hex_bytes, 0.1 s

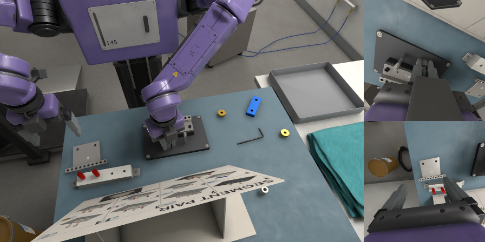R -335 496 314, 0 100 0, 97 -1 26, 94. L -55 601 347, 0 100 0, -90 0 -44, 17. Base. Camera 1537, -2 81 58, 100 2 0

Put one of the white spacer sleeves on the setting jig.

8008008008008008000008008007DA800800800A93800800800
